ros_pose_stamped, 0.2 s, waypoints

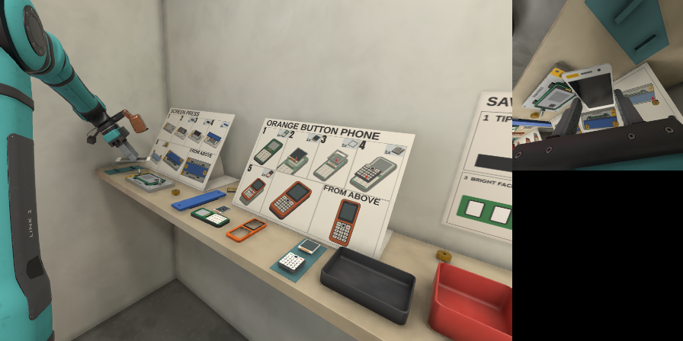R 695 361 80, 35 -45 -82, 81 59 1, 54. Camera -39 -373 319, 92 28 -28, 30 -95 5
pose: {position: {x: 0.6955, y: 0.3613, z: 0.0796}, orientation: {x: 0.433, y: 0.850, z: -0.129, w: 0.270}}
gripper: {position: 0.0543}

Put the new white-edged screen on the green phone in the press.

pose: {position: {x: 0.6434, y: 0.2609, z: 0.0796}, orientation: {x: 0.740, y: 0.601, z: -0.235, w: 0.190}}
gripper: {position: 0.0449}
